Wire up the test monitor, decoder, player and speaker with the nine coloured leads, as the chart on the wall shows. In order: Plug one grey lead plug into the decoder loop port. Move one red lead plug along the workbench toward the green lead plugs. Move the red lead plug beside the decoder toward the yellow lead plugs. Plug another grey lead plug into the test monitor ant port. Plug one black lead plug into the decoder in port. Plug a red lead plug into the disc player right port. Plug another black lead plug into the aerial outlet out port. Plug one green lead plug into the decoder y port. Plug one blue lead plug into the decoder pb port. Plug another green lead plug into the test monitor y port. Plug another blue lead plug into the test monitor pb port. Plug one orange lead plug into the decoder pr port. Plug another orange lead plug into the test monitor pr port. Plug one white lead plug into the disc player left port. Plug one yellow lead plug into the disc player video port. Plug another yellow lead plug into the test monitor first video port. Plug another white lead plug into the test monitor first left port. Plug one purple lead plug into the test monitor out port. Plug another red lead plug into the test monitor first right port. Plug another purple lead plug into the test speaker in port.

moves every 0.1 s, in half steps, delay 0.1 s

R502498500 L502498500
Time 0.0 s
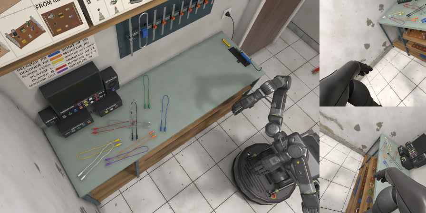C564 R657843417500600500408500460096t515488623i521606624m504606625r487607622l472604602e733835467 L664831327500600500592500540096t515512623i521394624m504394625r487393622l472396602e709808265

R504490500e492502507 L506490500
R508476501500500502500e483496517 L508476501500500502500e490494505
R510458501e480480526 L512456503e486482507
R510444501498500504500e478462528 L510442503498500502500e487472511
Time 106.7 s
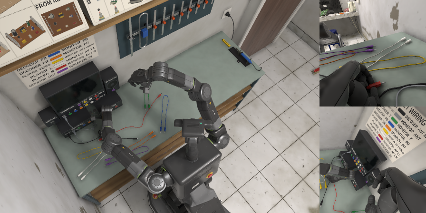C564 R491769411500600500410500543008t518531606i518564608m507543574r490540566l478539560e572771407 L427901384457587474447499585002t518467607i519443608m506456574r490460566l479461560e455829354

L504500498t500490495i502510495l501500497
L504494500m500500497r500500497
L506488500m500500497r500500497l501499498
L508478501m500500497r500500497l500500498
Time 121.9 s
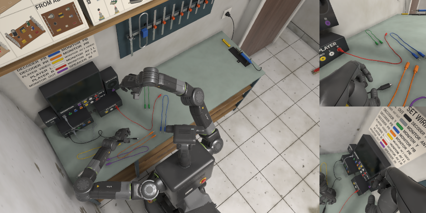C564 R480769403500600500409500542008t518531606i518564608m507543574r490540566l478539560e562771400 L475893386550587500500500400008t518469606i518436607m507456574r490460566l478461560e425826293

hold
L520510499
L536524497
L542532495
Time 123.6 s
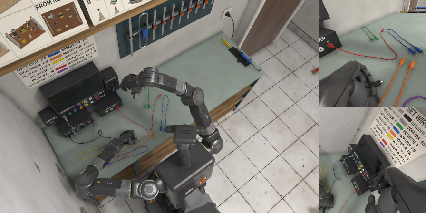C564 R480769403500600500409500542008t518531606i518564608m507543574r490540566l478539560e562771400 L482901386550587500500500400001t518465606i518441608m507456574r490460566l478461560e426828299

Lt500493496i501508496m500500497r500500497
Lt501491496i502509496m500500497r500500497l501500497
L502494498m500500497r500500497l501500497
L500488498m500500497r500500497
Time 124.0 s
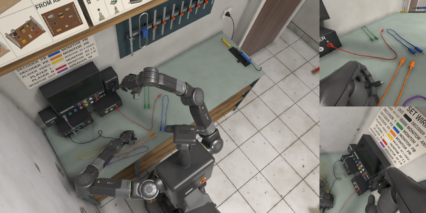C564 R480769403500600500409500542008t518531606i518564608m507543574r490540566l478539560e562771400 L482902386550587500500500400000t518464605i519443607m507456571r490460563l479461557e426828299

L496478500t500493497i500507497m500500497r500500497l501500498
L494468500t500496498i499504498m500500497r500500497l500500498e499482490
L492460501t500497498m500500497l500500498
L490456501m500500497r500499497l500499498
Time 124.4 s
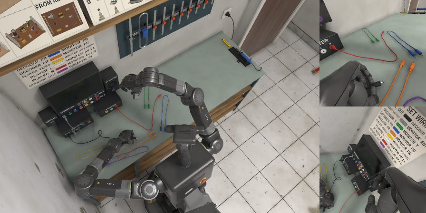C564 R480769403500600500409500542008t518531606i518564608m507543574r490540566l478539560e562771400 L481897386550587500500500400000t518465606i518443608m507456567r490460560l479461554e425826297

L490460501i501503498m500500497
L494470498m500499498l500499499
L498482498
Lr499498499l500499499
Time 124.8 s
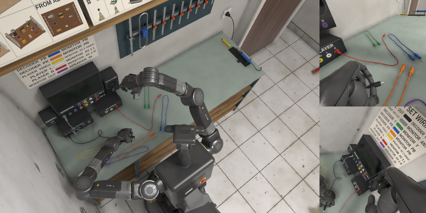C564 R480769403500600500409500542008t518531606i518564608m507543574r490540566l478539560e562771400 L479891386550587500500500400001t518465606i519443607m507456564r491459558l479460552e426824294

hold
hold
L502478502500498500500
L502452502500496500500
L500418504500490500500
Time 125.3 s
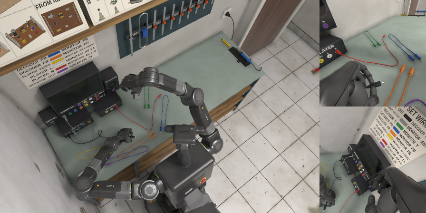C564 R480769403500600500409500542008t518531606i518564608m507543574r490540566l478539560e561771400 L479890386550587500500500400001t518465606i519443607m507455564r490458557l478459552e426823293

L500396506500484500500e507454479
L499380508500478500500e511442483
L499378512500474500500t501495498i501504498e513440483
L494384525500462500500t501494498i501505498m500500499r500499499e516438497
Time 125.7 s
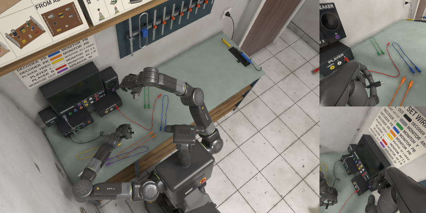C564 R480769403500600500409500542008t518531606i518564608m507543574r490540566l478539560e562771400 L478871387550586505510500401001t518465606i519443607m507455564r490458557l478459552e427815289

L489396537500450500500t501493497i501506497
L485416547500440500500t501493497i501507497
L484438549500436500500t501492496i501508496l500499499
L483458547500432500500
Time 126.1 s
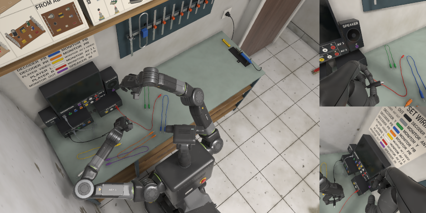C564 R480769403500600500409500542008t518531606i518564608m507543574r490540566l478539560e561771400 L476851394546586520540500408000t518464606i520443607m507455563r490457556l478459551e430803290

L481472544500432500500t501491496i501509495e528444558
L481482536500432500500
L480490530500432500500
L482496521500432500500
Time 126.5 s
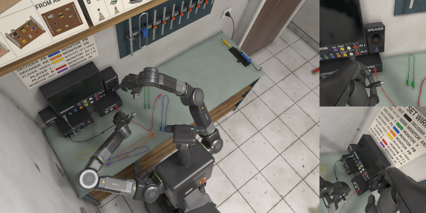C564 R480769403500600500409500542008t518531606i518564608m507543574r490540566l478539560e561771400 L471845403533587538576500435000t518464606i520443608m507455563r490457556l478458551e435792301

L483502515500430500500
L487508509498432500500e546466577
L490514505498432502500
L494524500500432502500
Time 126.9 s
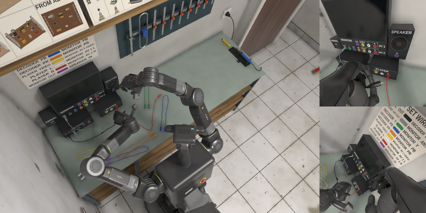C564 R480769403500600500409500542008t518531606i518564608m507543574r490540566l478539560e561771400 L466846407513587548597499475000t518464606i520443608m507455563r490457556l478458551e442786314

L498536496500432500500
L500558494500434500500
L500578494498436500500
L500602498498446500500t501493497i500506497e537546594
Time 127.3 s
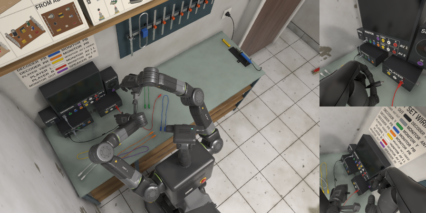C564 R480769403500600500409500542008t518531606i518564608m507543574r490540566l478539560e561771400 L464853407491587549598499520000t518464606i520443608m507455563r490457556l478458551e451784330

L500614504500458500500t501496498i499504498e516576583
L500616506500468502500e503592572
L500612504500474500500e500596558
L498590504500484500500l500501501
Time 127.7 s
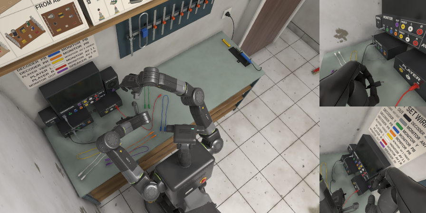C564 R480769403500600500409500542008t518531606i518564608m507543574r490540566l478539560e561771400 L463874407476587543587500549000t518465606i518443608m507455563r490457556l478458551e455798347

L500566502500490500500m500500501
L502552500500494500500t501495498i501505498
L502546498t501496498i501504498e497544512
L500544500e490550507
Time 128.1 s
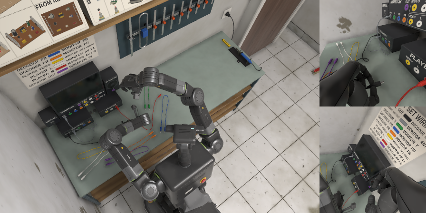C564 R480769403500600500409500542008t518531606i518564608m507543574r490540566l478539560e561771400 L463890408472587541582500557000t518465606i518443608m507455563r490457556l478459551e456809353

L500542498t500496498l501500500e492550507
L502538498r500500501
L502534498
L502522500
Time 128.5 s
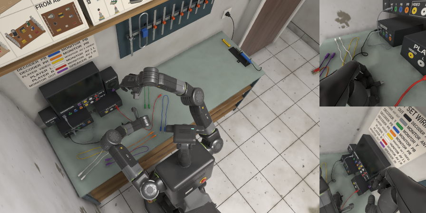C564 R480769403500600500409500542008t518531606i518564608m507543574r490540566l478539560e562771400 L463898408472587540582500557000t518465606i519443608m507455564r490457556l478459551e455817354

hold
hold
Lt500495498i501505498r500500499
Lt500494497i501506497m500500499
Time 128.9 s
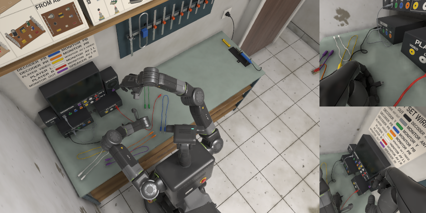C564 R480769403500600500409500542008t518531606i518564608m507543574r490540566l478539560e562771400 L463901408472587541582500557000t518465606i519443608m507455564r490457557l478459552e455819355

Lt500493497i501507497
Lt500494497i501505497m499500500r500500501
Lt500499499i500500499m500501505r500502504l500500502
Lt499505500i499493500m500499507r500504505l501503504
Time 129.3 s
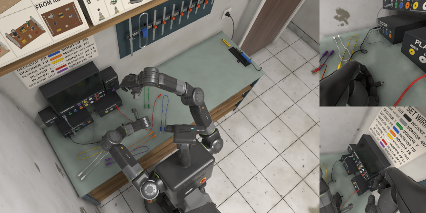C564 R480769403500600500409500542008t518531606i518564608m507543574r490540566l478539560e562771400 L463901408472587541582500557000t518465606i519443608m506455563r490457556l478459551e455819355

Lt499507502i498491500m500501509r500501504l500502504
Lt499508502i498492500m500500507r500500503l500501503
Lt500505501m500501504r500500502l500500502
Li500499500r500500502
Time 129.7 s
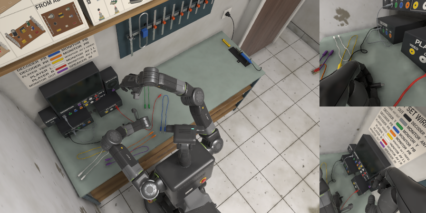C564 R480769403500600500409500542008t518531606i518564608m507543574r490540566l478539560e562771400 L463901408472587541582500557011t518471607i517434607m506456573r490459562l478461556e455819355

Lr500500502l501500502
L502490498t499500500r500500503l501500503
L502476498t500497499i501503499m500500499r500500501l500500502
L506464494t500493498i501506498m500500497r500500498l500499498
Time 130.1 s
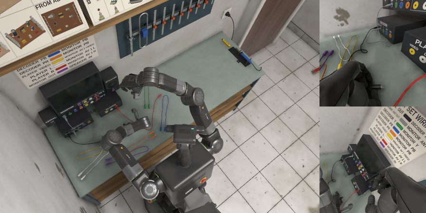C564 R480769403500600500409500542008t518531606i518564608m507543574r490540566l478539560e561771400 L463901408472587541582500557012t518472607i517434607m506457574r490460565l479461558e455819355

L513462483t501490496i501508496l501500497
L518464475t500501500i500499501m500500501r500500502l500500501
L520472470t500500501i500501501m500500501r500500501l500500501
L516480477t499505503i499497503m500500502r500500502l500500502
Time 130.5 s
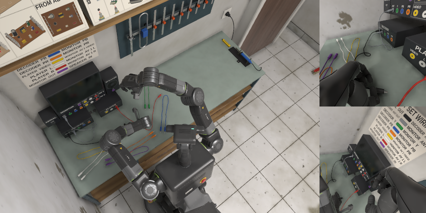C564 R480769403500600500409500542008t518531606i518564608m507543574r490540566l478539560e562771400 L465895405472587541582500557002t518465604i519440605m507457572r490460564l479461557e454815353

Lr500500501
Lm500500501
Lt500501500i500499500l500500501
hold
